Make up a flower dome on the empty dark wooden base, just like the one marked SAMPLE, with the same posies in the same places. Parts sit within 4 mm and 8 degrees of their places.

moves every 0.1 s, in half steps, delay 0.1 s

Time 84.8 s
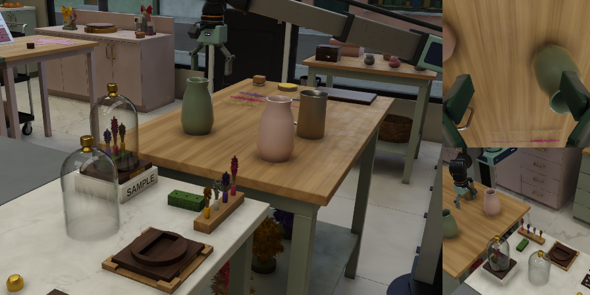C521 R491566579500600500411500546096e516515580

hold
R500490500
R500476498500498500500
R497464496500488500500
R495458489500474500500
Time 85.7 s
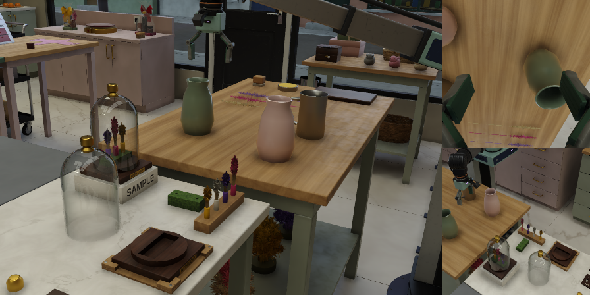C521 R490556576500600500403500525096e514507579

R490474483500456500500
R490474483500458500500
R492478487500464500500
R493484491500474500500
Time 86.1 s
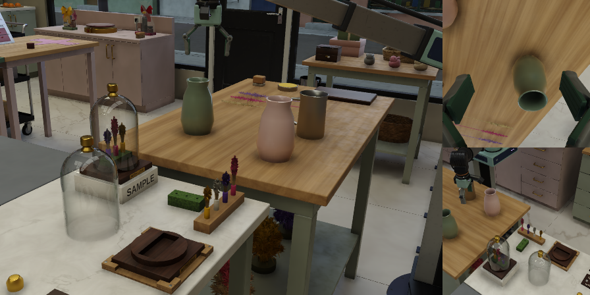C521 R488552573500600500400500499096e512503576

R497490496500484500500
hold
hold
hold
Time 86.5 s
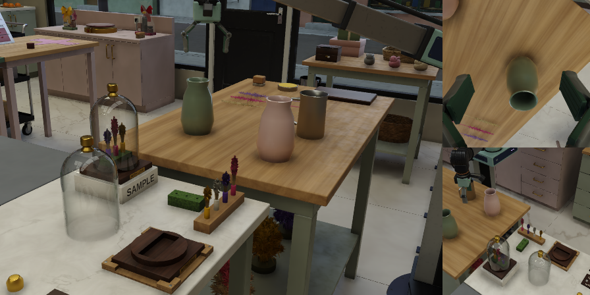C521 R488550572500600500401500490096e511501575

B501500500
B508500500
B521500500
B536500500
B548500500
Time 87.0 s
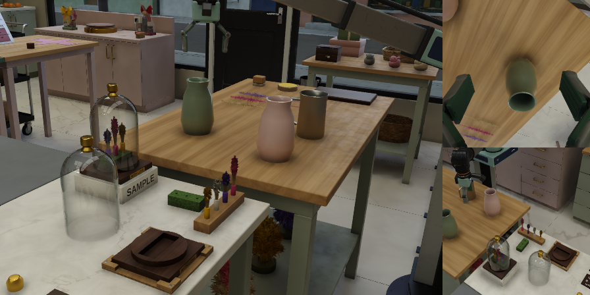C521 R486550570500600500401500490096e510501572

B556501500
B561501500
B564500500
R498500500 B562500500
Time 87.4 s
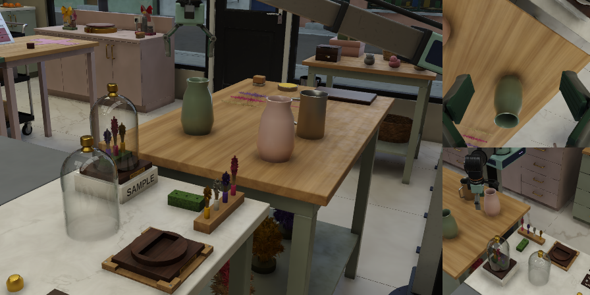C521 R476550549500600500401500490096e500501551

B556500500
B547500500
B536501500
B522501500
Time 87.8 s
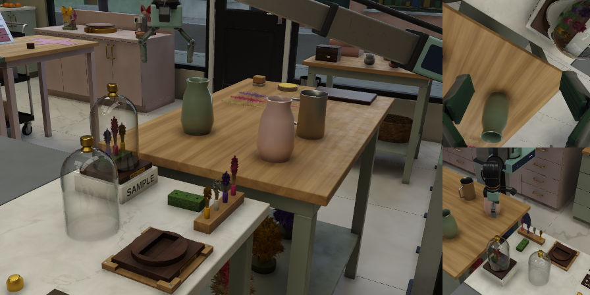C521 R464550527500600500401500490096e488501530

hold
hold
hold
hold
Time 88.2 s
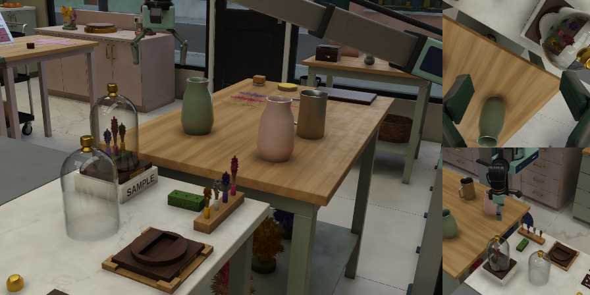C521 R462550523500600500401500490096e486501525

hold
hold
R500502498500498500497
R505514495500492500500
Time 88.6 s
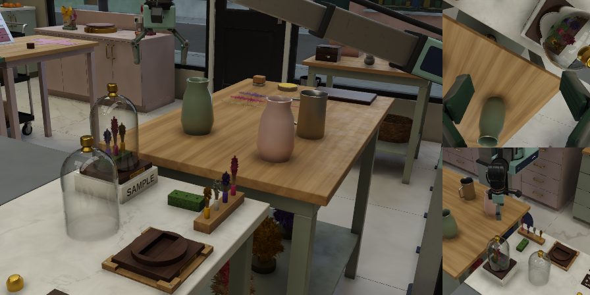C521 R462550523500600500401500490096e486501525

R510528487500484500491
R517548478500472500500
R522564469500464500493
R525576463500458500500
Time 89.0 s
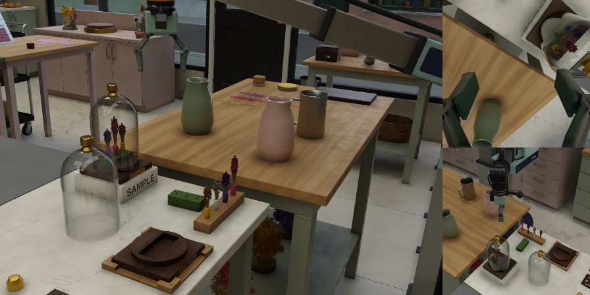C521 R463553521500600500401500484087e488504523

R527578461500456500494
R527578463500454500500
R529578465500454500493
R527578463500454500500
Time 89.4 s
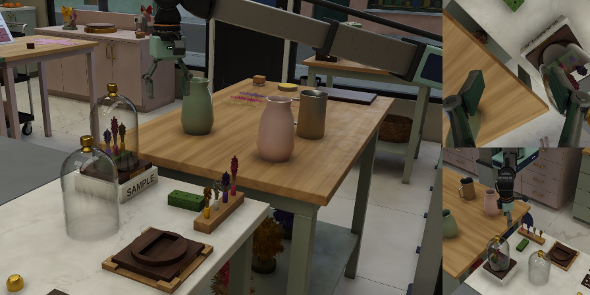C521 R468567514500600500410500457075e492516518

R527578463500454500494
R527578463500456500500
R527576463500456500494
R529576463500456500500
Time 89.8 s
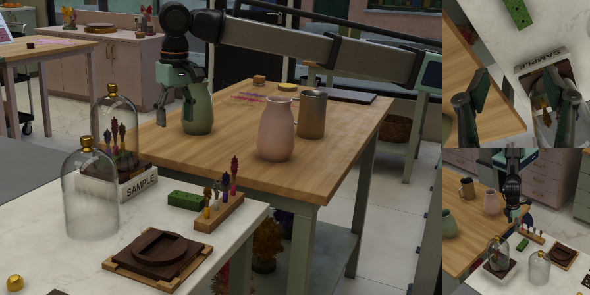C521 R473581508500600500425500434063e497529512

R527578463500454500494
R527586465500456500500
R524590467498460500500
R520590472498468500500
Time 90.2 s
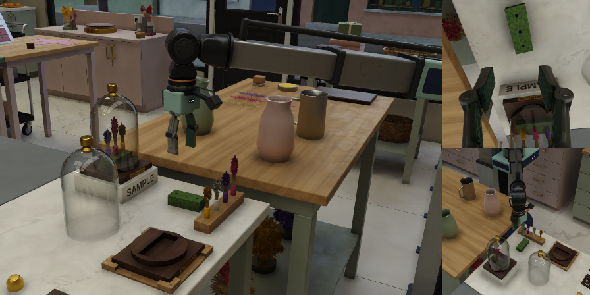C521 R477595502500600501446501416052e502541506

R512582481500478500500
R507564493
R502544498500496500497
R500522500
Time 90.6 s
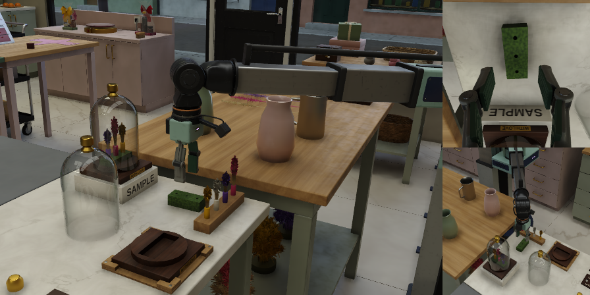C521 R480610498500600501459501409052e504554503

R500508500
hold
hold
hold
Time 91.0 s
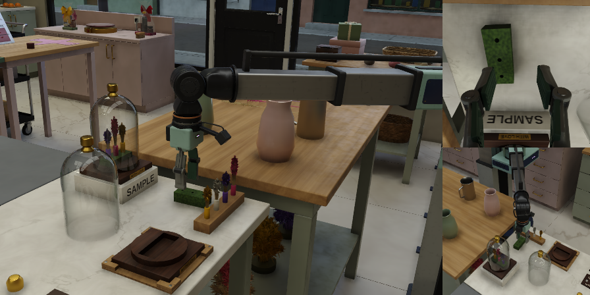C521 R480612498500600500460500408049e504556503

hold
R505500509
R512498520
R523496537500498502500
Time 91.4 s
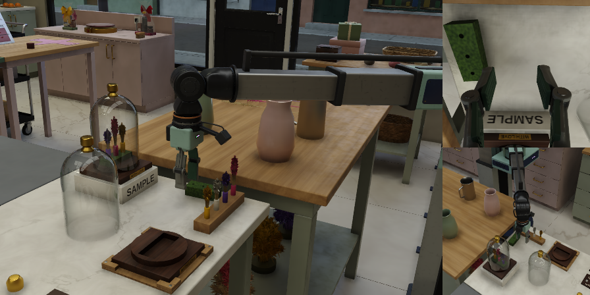C521 R480612498500600500460500409049e505556503

R534492551500496502500
R537492555500496500500
R534494551
R522500535
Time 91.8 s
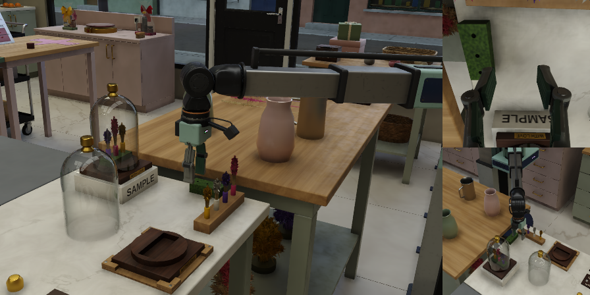C521 R485611505500600500461500408049e510555510

R513506522
R505506509500498500500
hold
hold
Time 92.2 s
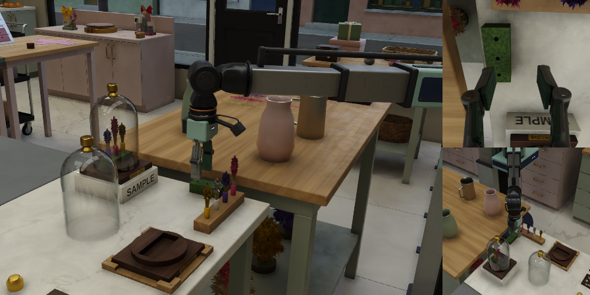C521 R488612510500600500462500408049e513556515

hold
R503498506500502500500
R508494515500504500500
R513490524500506500500
R515488528500506500500
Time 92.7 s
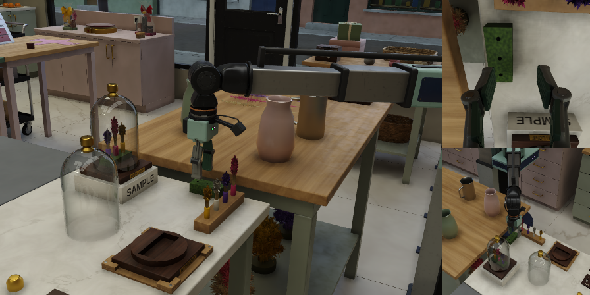C521 R489612511500600500461500408049e514556516

R511494524
R506502517500504500500
hold
hold
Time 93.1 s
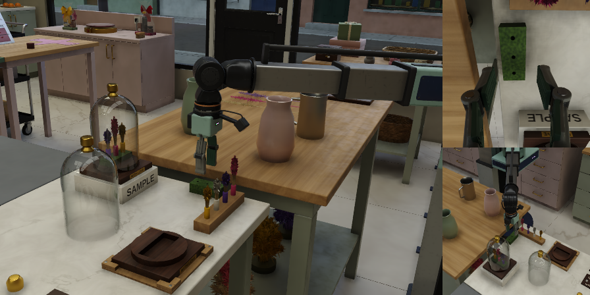C521 R491610515500600500459500409049e516555519

hold
hold
R502516500502500502500
R504532501503502504500
R506550501503502506500
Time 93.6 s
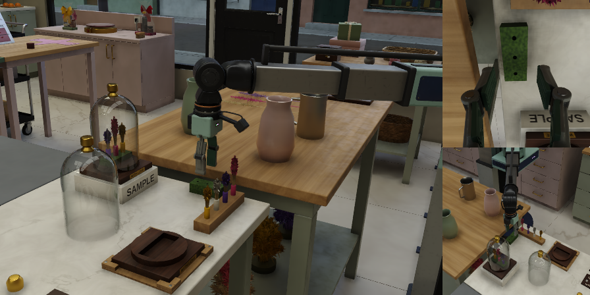C521 R491611516500600500458500409049e516555519

R504556501
R504550501501500504500
R502538500
R500522500
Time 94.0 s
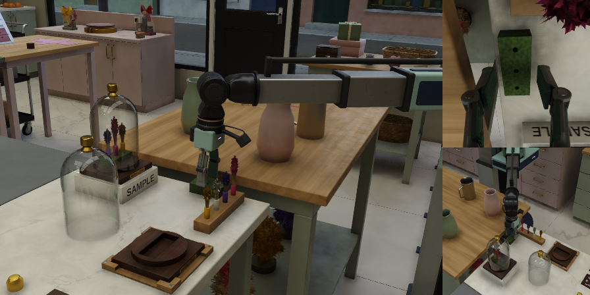C521 R492620516497600502457500410049e518563519

R500510500
hold
R500500500500500500479
hold
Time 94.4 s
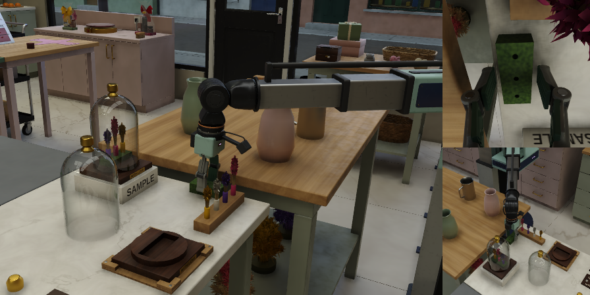C521 R492623516496600502457500410049e519566519

R500500500
hold
hold
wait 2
R500500500500500500490
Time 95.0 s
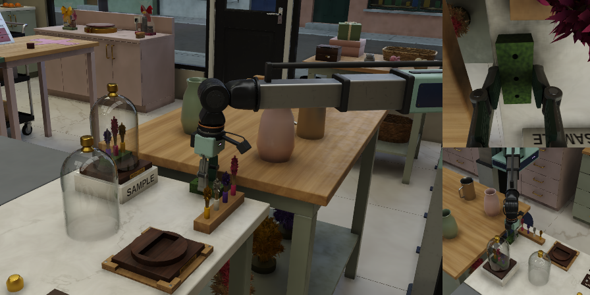C521 R492623516496600502457500410036e519566519

hold
hold
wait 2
R500482500
R498462498500504500500
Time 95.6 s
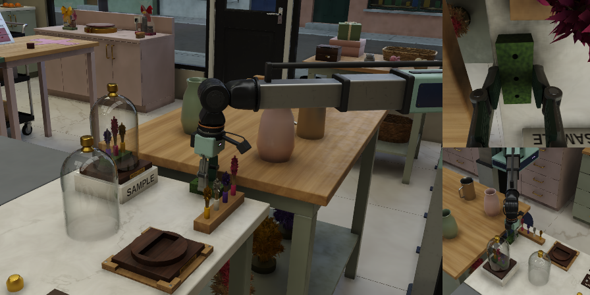C521 R492623516496600502457500410036e519566519

R497432490498512500500
R495410479498524500500
R492398469498534500500
R491400463498542500500
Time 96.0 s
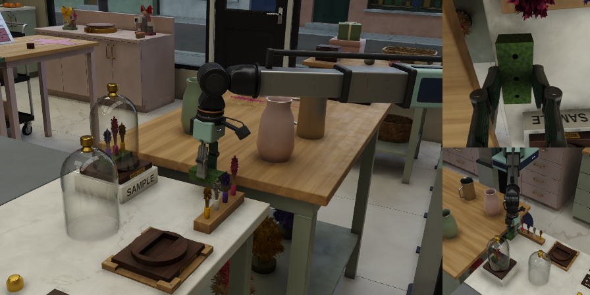C521 R491611514496600501449499414035e518557518

R488412452498544498500
R485424442498546500500
R481442429498546500500
R478458419496546499500
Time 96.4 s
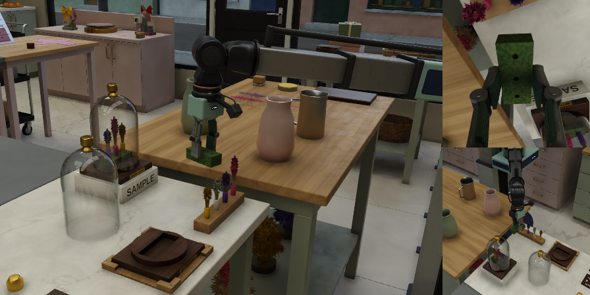C521 R489596505497600501428499430035e516543511

R475474408496546499500
R473484400496546501500
R471490395498546502500
R471492393498546502500
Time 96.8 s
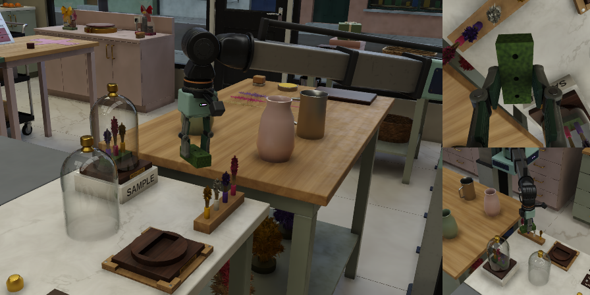C521 R484591489497600500412497453035e511538498

R471492393498546502500
R471492393496546501500
R471492393496546501500
R471494393496546501500
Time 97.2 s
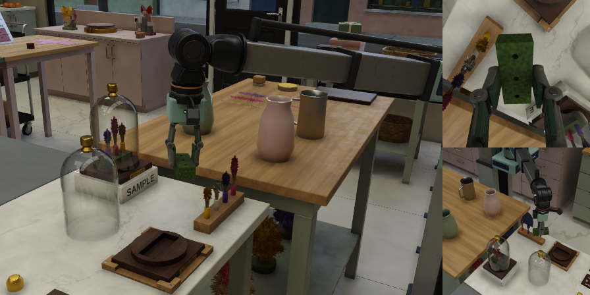C521 R480590473496600500403496475035e506536481

R473502400498546502500
R476512406498546502500
R478530417498548502500
R481548427498546502500
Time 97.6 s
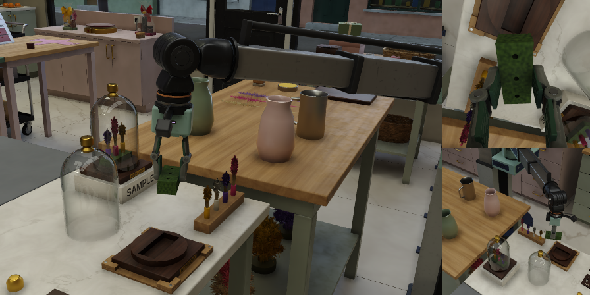C521 R474590453495600500400495507035e501536465

R484570439498546502500
R486584450498544502500
R489588460498540502500
R492582469498534502500
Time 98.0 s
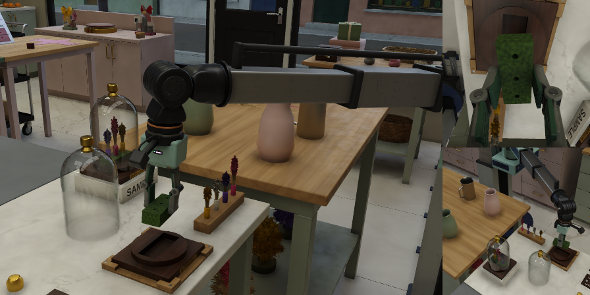C521 R472602443494600501406494534035e498545454

R494564481498522502500
R499544490500512502500
R501522496
hold
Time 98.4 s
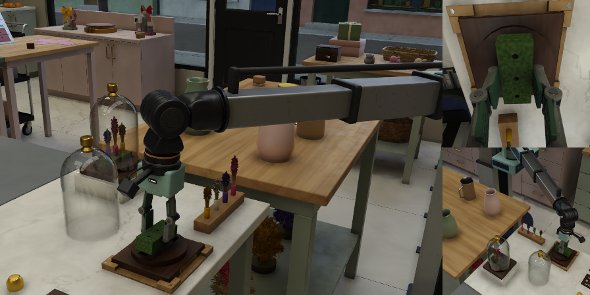C521 R471613440493600501411494546035e497556450

R500502500
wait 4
R501502504502500498500
R503502506504500497500
R503504506507500495500
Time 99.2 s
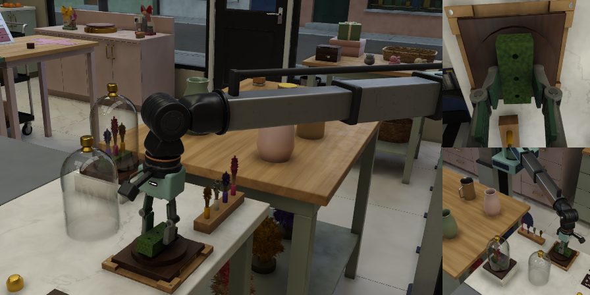C521 R471614440493600501411493546035e497558450

R503506504
R502508502503500494500
R502508502499500490500
R498506502500500488500
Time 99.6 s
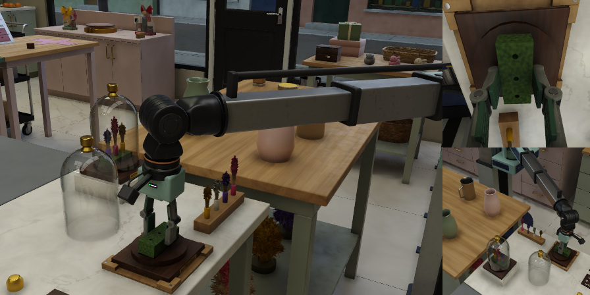C521 R471615441496600504411494546035e496558449

R498508502499500490500
R498508500
R500510500501500496500
R500510500
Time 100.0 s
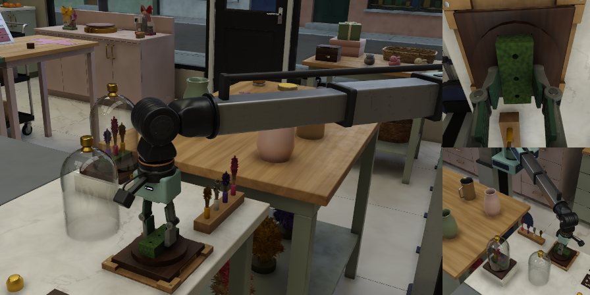C521 R471616441502600504411500546035e493560450

R500510500500500500510
R500508500
R500504500
hold
